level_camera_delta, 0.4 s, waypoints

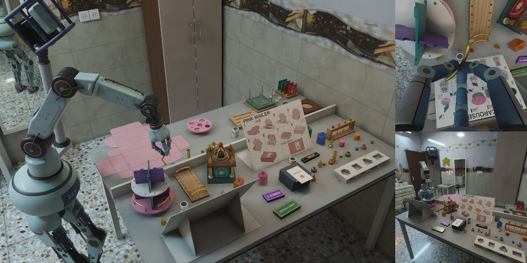R -187 969 1275, 16 99 2, 98 -15 -13, 3, tips 0 -12 147, 6 5 146, -6 5 146. Base. Camera 1271, -2 56 83, 100 4 0

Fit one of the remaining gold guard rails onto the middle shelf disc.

R459499478520570503497t500511495i491493494m509492494
